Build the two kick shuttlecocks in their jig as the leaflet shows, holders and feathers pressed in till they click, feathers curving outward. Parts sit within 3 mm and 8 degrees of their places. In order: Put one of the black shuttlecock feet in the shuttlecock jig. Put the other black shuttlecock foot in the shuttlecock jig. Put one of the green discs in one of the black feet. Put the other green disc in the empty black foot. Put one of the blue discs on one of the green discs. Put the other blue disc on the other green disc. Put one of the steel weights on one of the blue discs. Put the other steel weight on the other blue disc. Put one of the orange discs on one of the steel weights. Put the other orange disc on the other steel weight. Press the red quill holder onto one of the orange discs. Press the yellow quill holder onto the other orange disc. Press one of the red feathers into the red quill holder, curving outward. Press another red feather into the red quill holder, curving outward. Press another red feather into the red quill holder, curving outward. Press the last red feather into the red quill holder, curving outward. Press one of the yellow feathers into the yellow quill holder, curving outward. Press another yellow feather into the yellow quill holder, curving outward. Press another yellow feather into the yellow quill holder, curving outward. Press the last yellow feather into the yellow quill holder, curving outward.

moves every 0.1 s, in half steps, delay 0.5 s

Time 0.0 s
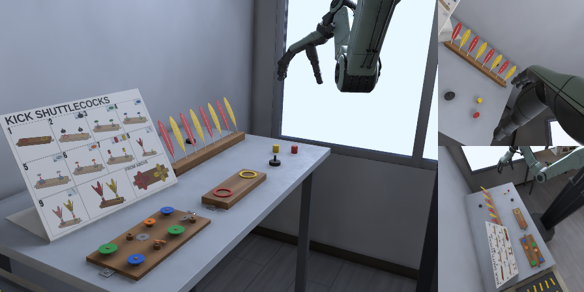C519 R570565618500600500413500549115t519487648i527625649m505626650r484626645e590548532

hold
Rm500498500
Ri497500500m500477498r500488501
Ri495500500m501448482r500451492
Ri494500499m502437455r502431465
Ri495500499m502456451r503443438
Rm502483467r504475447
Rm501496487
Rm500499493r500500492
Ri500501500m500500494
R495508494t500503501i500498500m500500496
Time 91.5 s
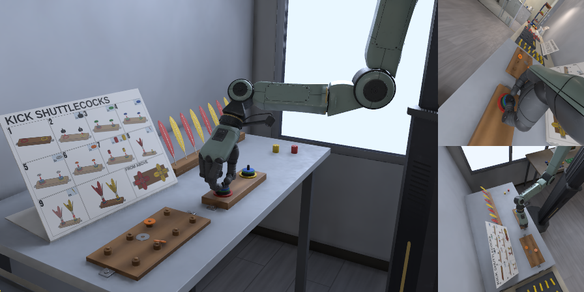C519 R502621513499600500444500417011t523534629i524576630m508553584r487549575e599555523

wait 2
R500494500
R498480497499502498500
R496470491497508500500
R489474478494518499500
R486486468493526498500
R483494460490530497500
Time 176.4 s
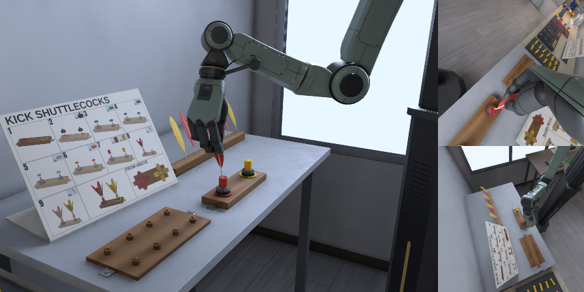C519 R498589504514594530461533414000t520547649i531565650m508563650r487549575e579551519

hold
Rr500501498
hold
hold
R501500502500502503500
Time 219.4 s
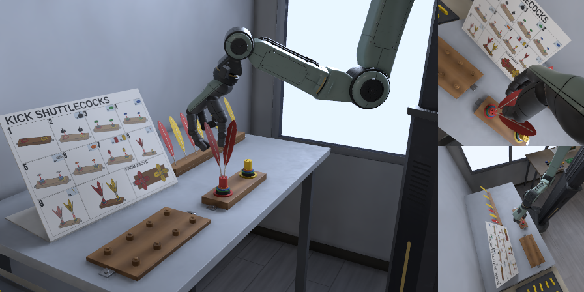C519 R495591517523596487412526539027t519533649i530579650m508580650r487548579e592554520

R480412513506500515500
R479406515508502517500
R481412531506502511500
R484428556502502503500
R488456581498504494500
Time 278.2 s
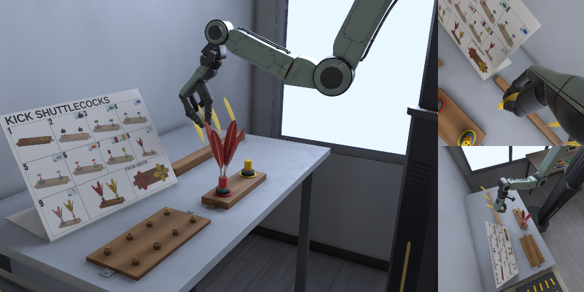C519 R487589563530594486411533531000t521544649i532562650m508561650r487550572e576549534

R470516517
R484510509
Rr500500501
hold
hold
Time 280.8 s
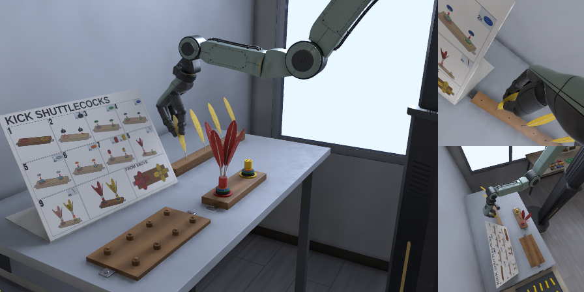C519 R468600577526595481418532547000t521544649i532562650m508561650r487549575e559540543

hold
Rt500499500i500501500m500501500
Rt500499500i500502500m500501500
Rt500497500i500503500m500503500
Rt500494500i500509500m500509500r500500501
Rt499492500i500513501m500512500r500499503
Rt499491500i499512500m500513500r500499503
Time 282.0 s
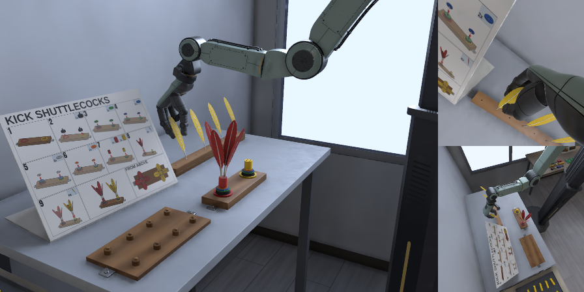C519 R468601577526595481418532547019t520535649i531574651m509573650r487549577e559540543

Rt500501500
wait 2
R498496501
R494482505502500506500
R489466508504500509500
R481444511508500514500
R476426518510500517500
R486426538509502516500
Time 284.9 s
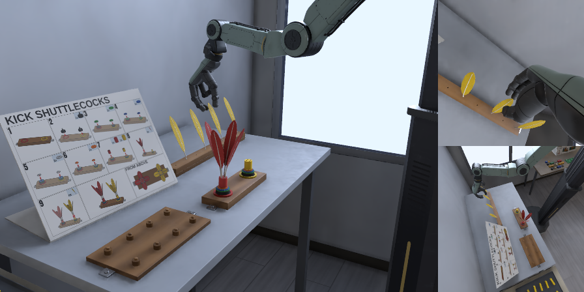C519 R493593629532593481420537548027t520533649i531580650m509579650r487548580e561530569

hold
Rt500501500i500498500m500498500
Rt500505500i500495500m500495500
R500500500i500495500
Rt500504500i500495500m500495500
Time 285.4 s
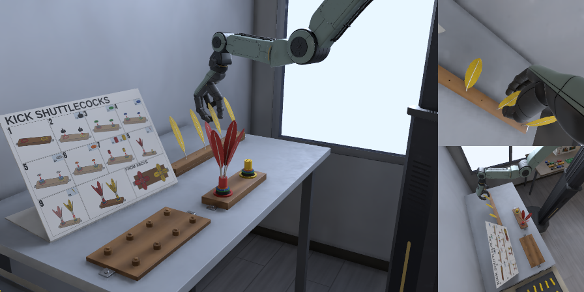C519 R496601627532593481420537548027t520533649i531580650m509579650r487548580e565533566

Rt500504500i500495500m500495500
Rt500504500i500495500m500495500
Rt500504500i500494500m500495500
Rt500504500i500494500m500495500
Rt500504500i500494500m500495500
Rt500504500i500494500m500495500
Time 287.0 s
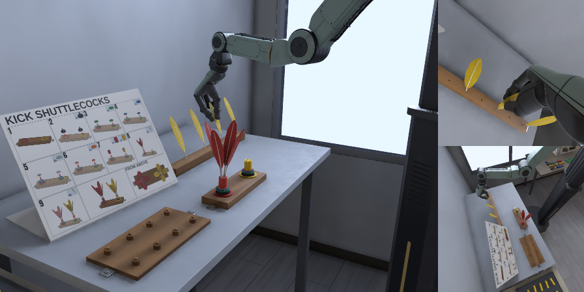C519 R496601627532593481420537548000t519545649i530562650m508564650r487549577e565533566

R531446475499504498500
R548458457499508498500
R546474434499516498500
R531490415498526497500
R523500406498532497500
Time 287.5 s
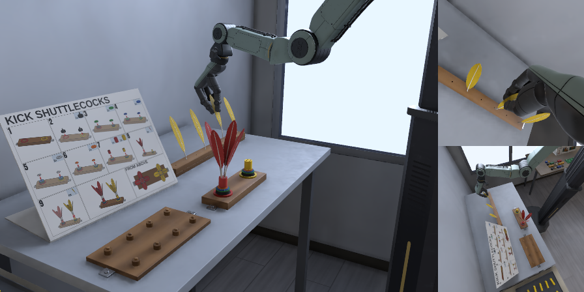C519 R498590626532593482420537548000t520545649i531562650m509563650r487549576e566534565

R519502404496536498500
R520502403496536498500
R520500403498536497500
R520500403499536498500
R520502403497534500500
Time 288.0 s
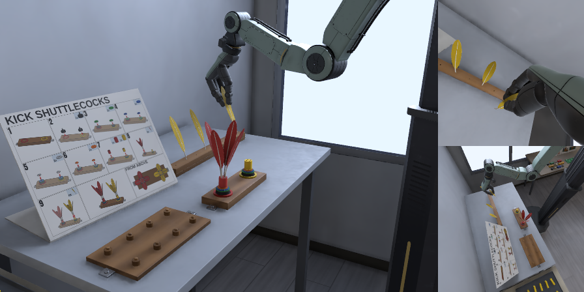C519 R507584610528593477429537560000t520545649i531562650m509563650r487549576e574543554

R519504404496532498500
R518502407498530497500
R519502419499522498500
R517504432497514500500
R515504446496508498500
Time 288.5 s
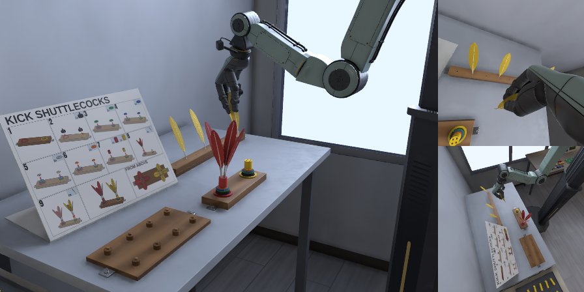C519 R512584583518593468453537580000t520545649i531562650m509563650r487549576e585551537

R513504460
R508504477
hold
hold
hold
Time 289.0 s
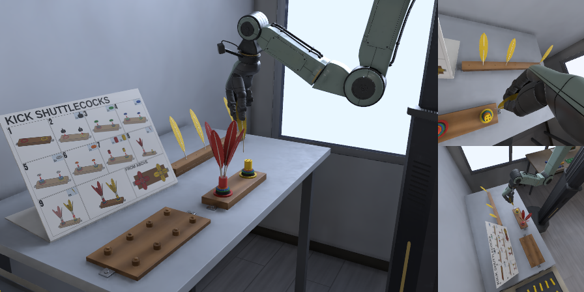C519 R517584561511593464471538588000t520545649i531562650m509563650r487549576e595554527

R501504494
R502510489
R504510492
R503506498
R500504500
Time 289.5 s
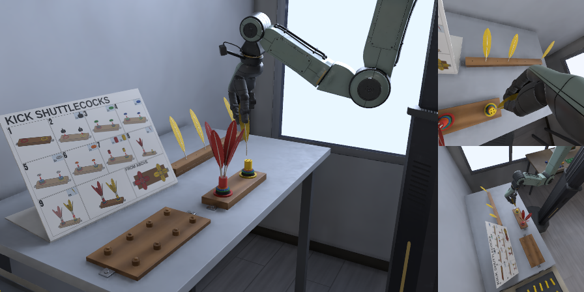C519 R518585557512592463472539588000t520545649i531562650m509563650r487549576e597555525

R500508500
R500512500
R500514500
hold
hold
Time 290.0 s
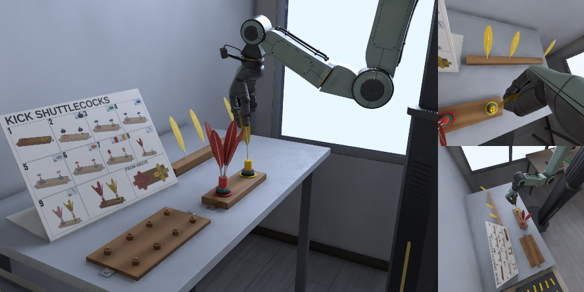C519 R519586555512592463472539588000t520545649i531562650m509563650r487549576e599555524

hold
hold
hold
R500502500499504498500
R500502503498506497500t501511496i498494498m499494497r500500499
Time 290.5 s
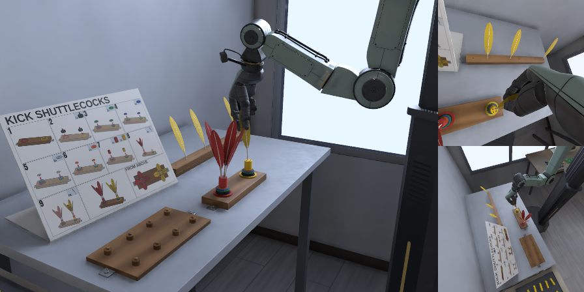C519 R518589555512592463472539588000t520545649i531562650m509563650r487549576e600555524

Rt502522492i497489496m498490495r500501498
Rt504531486i496484493m498485491r500500497
Rt504532486i496484493r500500497
Rr500501497
Rr500501497
Rm496485492r500501497
hold
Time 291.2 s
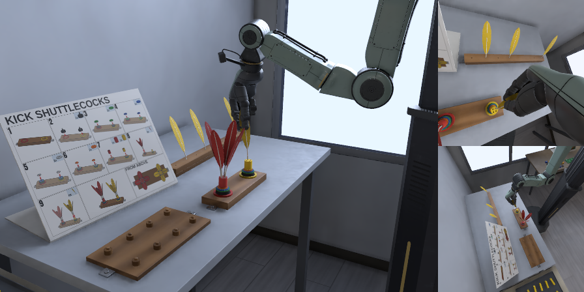C519 R518589556512592462475540588000t520546649i531562650m508562650r487549575e599555524

Rr500501498
hold
hold
hold
hold
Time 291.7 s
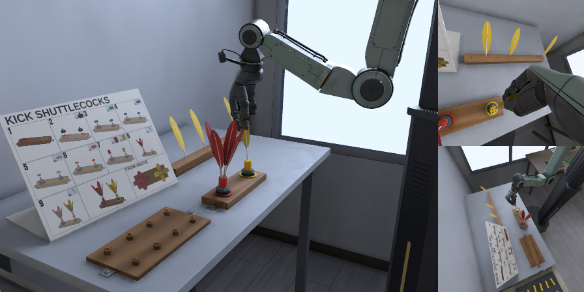C519 R518589556512592462475540588000t521547649i533560650m510562650r487550570e599555524

R499498496506502498500t504532485r500501499
R501496492510506497500
R502496489510506497500
R502498489510504497500
R501508492506504498500
R501516492502502499500
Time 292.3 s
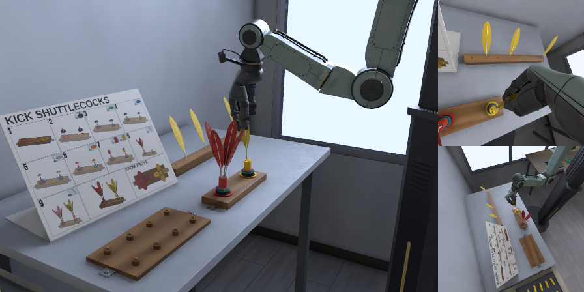C519 R518589555513592463476539589000t521547649i533560650m511562650r487551568e599555524

R502518493
R504522492t505531486m496484491
hold
Rt503531487m499485492
hold
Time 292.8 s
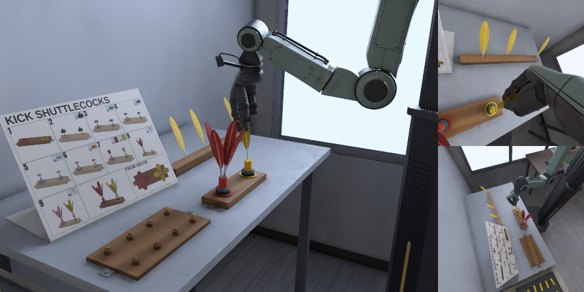C519 R519590553513594470480533592000t521547648i533560650m511562650r487552567e599555523

hold
hold
R506514495
R503508498
R502502499
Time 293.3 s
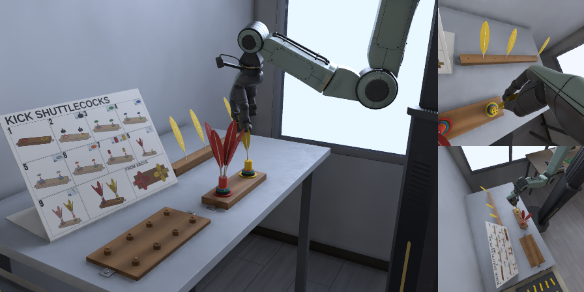C519 R518590553512595470480532593000t520546648i533560650m502561649r487552567e600555523

R501498502
R502496503
R502494503
hold
hold
hold
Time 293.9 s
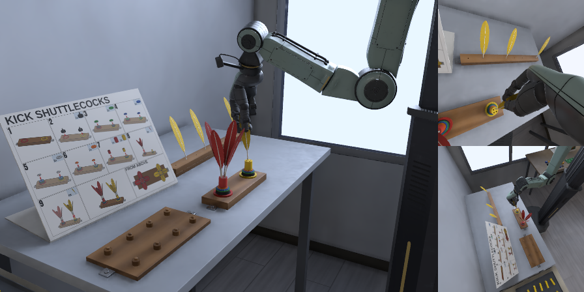C519 R518590553512594469480533592000t520546649i533560650m502561650r487552567e600555523

R500494500
R501488502500500503500
R503492500499500506500
R506502501499500506500
R503508500
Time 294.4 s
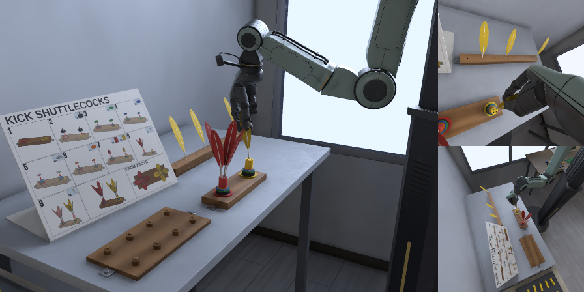C519 R519589554513594469480533592000t520546649i533560650m502561650r487552567e599555523

R500512500500498503500
R496508498498492501500
R494504499500486500500
R492500499500480500500
R492500496500474500500
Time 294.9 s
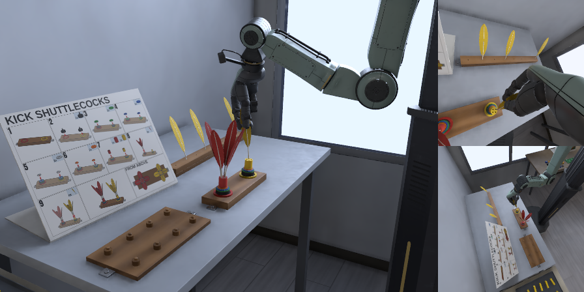C519 R519588554510595469479532592000t520546649i533560650m502561650r487552567e601555523

R492500496500476500500
R495500496500482500500
R496502498
R499504498
hold
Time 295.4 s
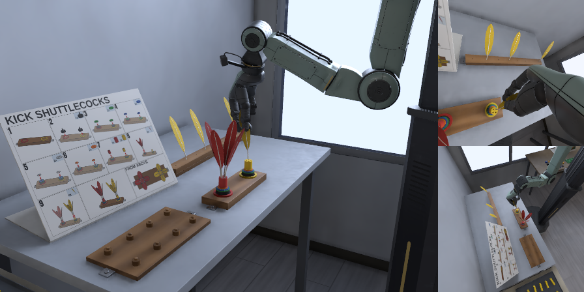C519 R518589554513594470470533589000t520546649i533560650m502561650r487552567e602555523

hold
hold
hold
R500498497506506498500
R501496494509514496500
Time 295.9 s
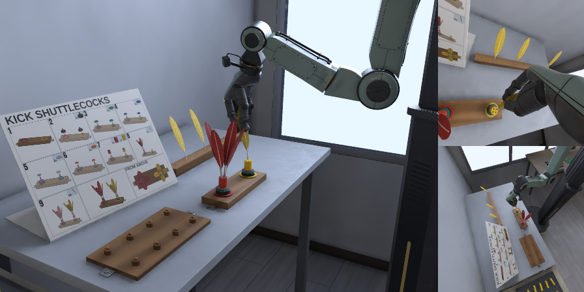C519 R517590553517594472458533585000t520546649i533560650m502561650r487552567e602555523

R503498498506522495500
R507500502502528499500
R511500504500530500500
R511500504500530500500
R508500504500524500500
R507500502500518500500
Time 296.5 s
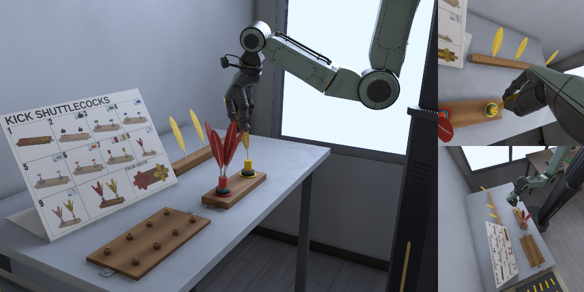C519 R517590552517595474463530588000t520546649i533560650m502561650r487552567e601555523

R503502500
hold
R500502500
hold
hold
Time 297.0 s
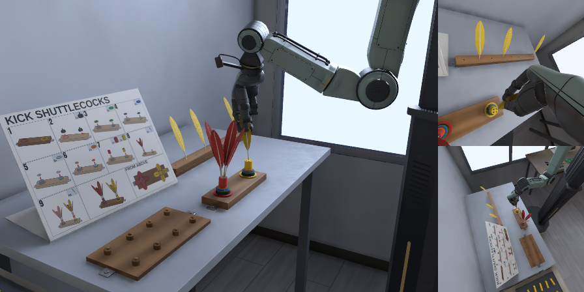C519 R519590553510595471487530595000t520546649i533560650m502561650r487552567e600555523

R500494500
R501488502498502501500
R504490505495502504500
R508498507495500506500
R506506505496500505500
R501512502497498502500
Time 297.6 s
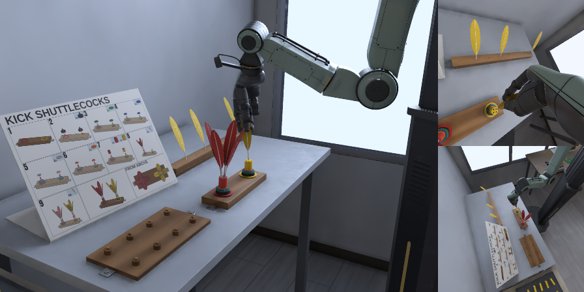C519 R519590553509595471491530595000t520546649i533560650m502561650r487552567e600555523

R497510500498494501500
R494504499500488500500
R493500498500482500500
R493500498500478500500
R493500498500480500500
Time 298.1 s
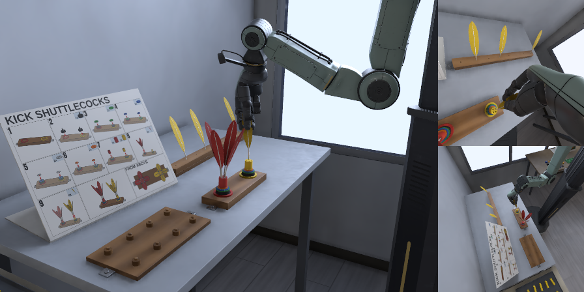C519 R520589554505595468491533594000t520546649i533560650m502561650r487552567e602555523

R494500499500484500500
R497502500
hold
R500502500
hold
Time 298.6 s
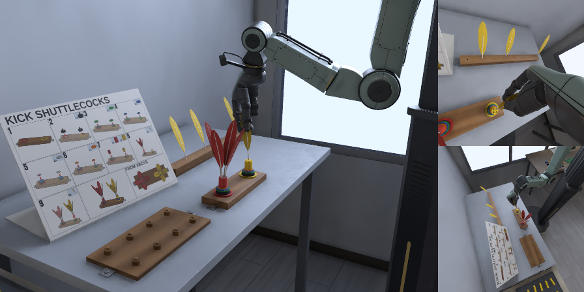C519 R519590554509594468478533592000t520546649i533560650m502561650r487552567e602555523

hold
R499500496503494500500
R497498492504486502500
R495498494502478503500
R492500496501476502500
R493500498500478500500
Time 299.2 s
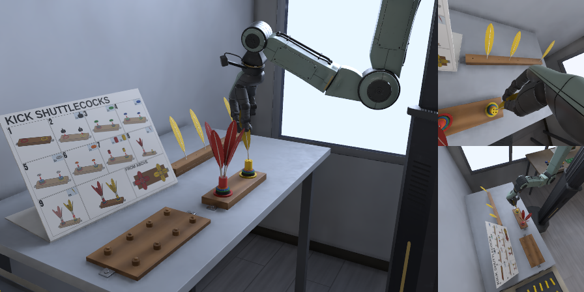C519 R518590554512594469472533590000t520546649i533560650m502561650r487552567e602555523

R495500496500484500500
R497502500500492500500
hold
R500502500
hold
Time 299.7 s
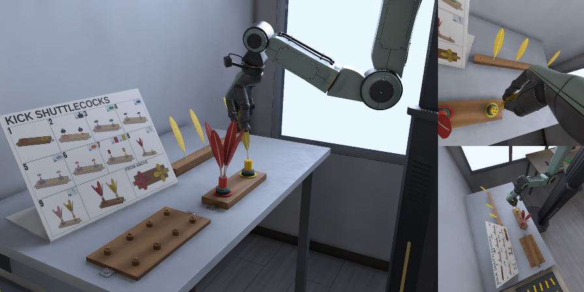C519 R517590553516595473457531585000t520546649i533560650m502561650r487552567e603555522

hold
R499498498500492500500t502525490i494489495m504489494
R496492495500484500500t502518493i495492497m505493496
R495482494501478502500t501514496i497494498m504494497
R492476493500472503500t500510497i499494498m502495497
R491480492498466501500t500508498i499495498m500496498
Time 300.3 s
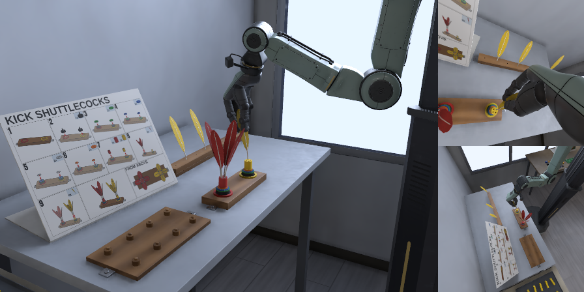C519 R517590553517595474452531582000t520546649i533560650m502561650r487552567e603555522

R493486490499464498500t500507498
R493492490500464500500t500506498i499497499m499497498r500499501
R492496489498464501500t500505498r500499502
R493500488498462501500m500498499r500499503
R493500488500462500500t500504499r500499503
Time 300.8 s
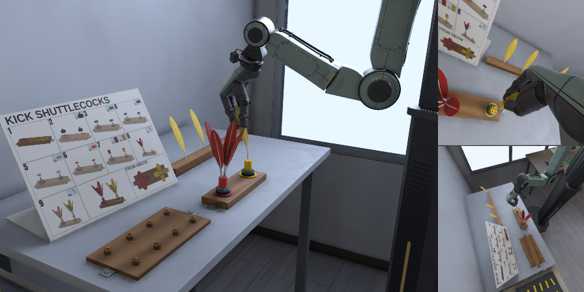C519 R516586551521595478436531571000t520546649i531562651m508562650r487552567e602555523

R493500488499464498500t501504499i499497499r500499503
R492500486497464500500r500499503
R493500488498464501500
R493498488500464500500
R493498488499466498500r500500501
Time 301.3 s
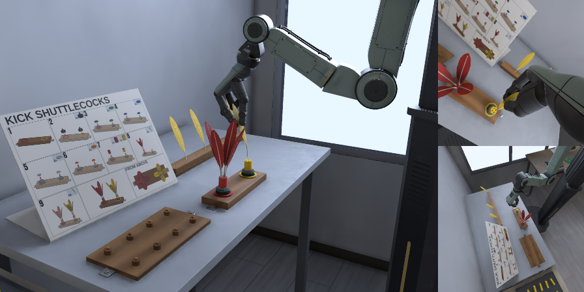C519 R514585548528595487415531543000t520545649i531562651m508562650r487551570e600555523

R494498489497470500500
R494500492498476501500r500500501
R496500495500484500500
hold
R502500499498498501500
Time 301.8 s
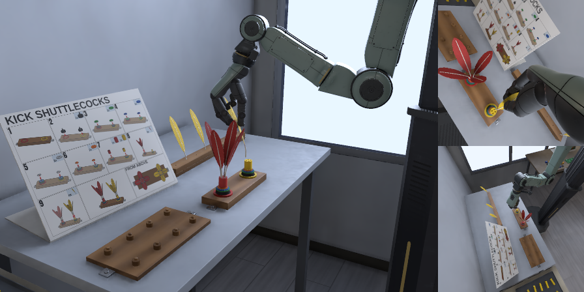C519 R512584545532595497406532511000t520545649i531562651m508562650r487550573e598555524

R500500500
hold
hold
hold
R507504500
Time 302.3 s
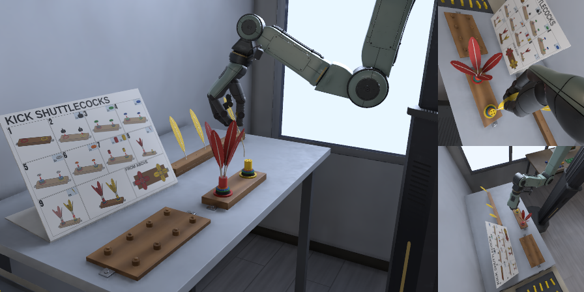C519 R511584544532595502405532496000t520545649i531562651m508562650r487550574e596555525

R512508499
R509508498
R503506500
R501506502
R500508503
R500512500
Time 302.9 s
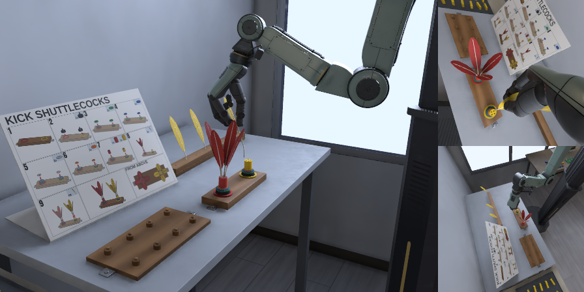C519 R511585544532595501405532495000t520545649i531562651m508562650r487550574e597555525

R500512500
R500508500
hold
hold
hold
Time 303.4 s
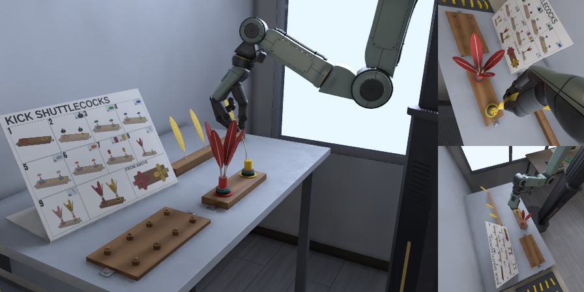C519 R513587544532595501405532495000t520545649i531562651m508562650r487550574e599555524

R500500500499498498500t501511497i499494498m499495498
R498500501499496498500t503521493i497490496m499490495r500500499
R498500501499496498500t504531487i496485494m499485492r500500497
R498500501498496497500t504531486i495484493m499485491
Rt504532486m497484491r500501497
Rt504531486r500501497
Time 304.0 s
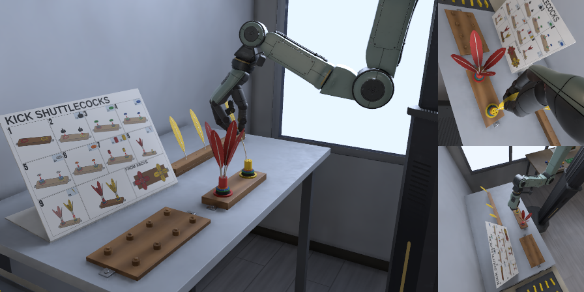C519 R513589544532595501405532495000t520545649i531562651m508562650r487550574e599555524

Ri497483492m502487493r500501497
hold
Ri497484493m498485491r500501498
Ri495485494m495483490
Ri495487495
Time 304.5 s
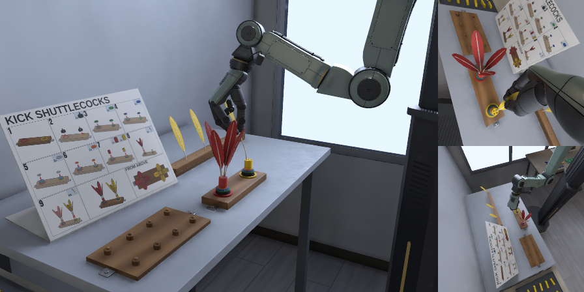C519 R512589544534594501406533492000t519547649i529561650m505561649r487550571e597555525

Rm498485491
Rt504531486i495485494m497484491
Ri495486494m496483490
R503502500498498504500
R506506501498496504500
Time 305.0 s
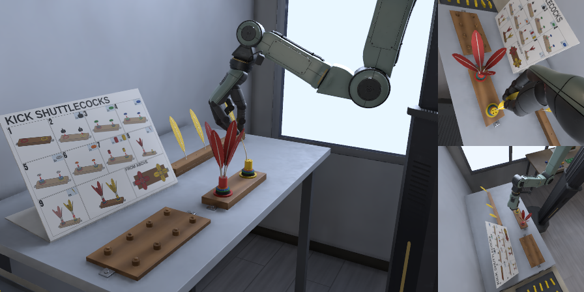C519 R512589544534594501406533492000t521547649i533561650m508561650r487552567e597555525

R507512500
R507518500
R507524500
R510530500t502532486i495483492m497487492
R511528502499500498500
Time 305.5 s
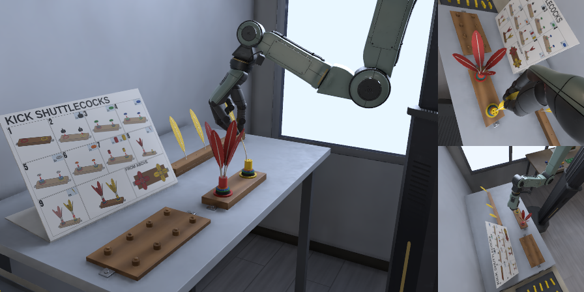C519 R512589544532595500406532491000t521547649i531562651m510560650r487552567e598555525

hold
hold
hold
R510518500
R507510500
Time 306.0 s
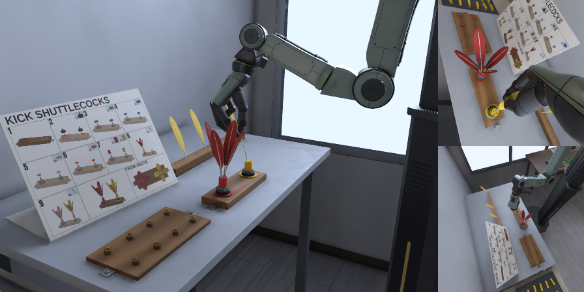C519 R513590544531595501405531490000t521546649i532561650m509560649r487552567e599555524

R503504500
R500498500
R500496500
R499494498
hold
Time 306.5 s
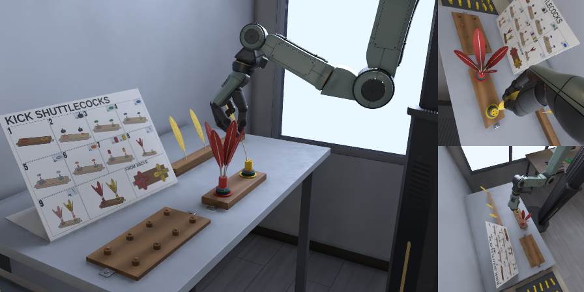C519 R513590544531595500405531490000t521547649i533561650m509561649r487552567e599555524

hold
hold
R500502503500508500500
R499502506502516499500
R502502509502524499500
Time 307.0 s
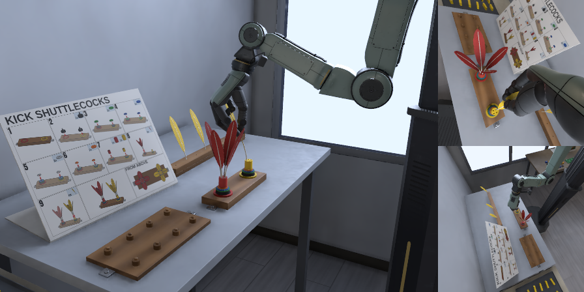C519 R513589544532595500406531490000t521547649i533561650m510561649r487552567e598555524

R501500512501532502500
R501500512501534502500
R502500513500534500500i493485494m497485492
R504500512500534500500
R504500512500534500500
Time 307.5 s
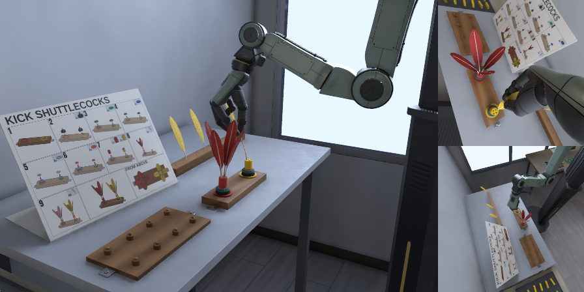C519 R513589545532595499405532495000t521547649i533561650m510561649r487552567e599555524

R506500511502532499500i497483492
R507500512502532499500
R507502512502532499500
R506500511502534499500i492487495m502485491
R507500510502534499500
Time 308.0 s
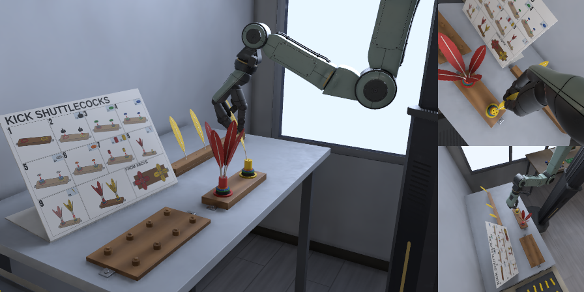C519 R513589548529595489409531526000t519547649i530561651m505561650r487552567e601555523

R509500508500532500500i493486494m502484491
R509500508500532500500
R510500510502534499500
R512500509502534499500
R511500504502532499500i494485493
